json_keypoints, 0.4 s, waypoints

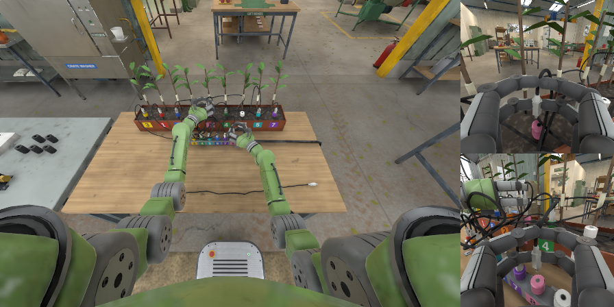R 694 -9 926, 81 58 0, 58 -81 0, 0, tips 23 -3 130, 18 7 134, -18 10 129, -18 -13 130. L 822 122 993, 92 -39 0, -39 -92 0, 0, tips 17 8 128, 18 -5 129, -18 -12 128, -18 12 127. Base. Head 0 55. Camera 106 0 1518, 57 0 -82, 0 -100 0
{"right": {"points": [596.4, -79.1, 925.9, 688.0, -0.9, 925.7, 699.7, -17.2, 925.6], "thumb": [23.1, -2.7, 129.8], "index": [18.4, 7.1, 133.6], "middle": [-18.4, 9.6, 129.0], "ring": [-18.4, -12.5, 130.5]}, "left": {"points": [711.3, 169.2, 993.2, 817.8, 112.9, 993.0, 825.6, 131.3, 992.9], "thumb": [16.9, 8.3, 128.5], "index": [18.4, -4.8, 128.5], "middle": [-18.4, -11.6, 127.7], "ring": [-18.4, 12.0, 127.4]}, "base": [0.0, 0.0, 0.000], "head": [0.001, 0.958]}

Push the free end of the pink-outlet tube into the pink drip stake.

{"right": {"points": [596.5, -79.0, 926.1, 688.0, -0.8, 925.9, 699.8, -17.1, 925.8], "thumb": [18.0, 21.6, 105.1], "index": [18.4, -33.2, 87.6], "middle": [-18.4, -27.1, 96.3], "ring": [-18.4, 26.7, 94.8]}, "left": {"points": [715.7, 166.7, 983.2, 822.2, 110.4, 980.3, 830.0, 128.8, 980.2], "thumb": [18.4, -14.1, 110.3], "index": [18.4, 28.0, 95.7], "middle": [-18.4, 21.3, 99.7], "ring": [-18.4, -20.8, 100.1]}, "base": [0.1, 0.0, 0.000]}
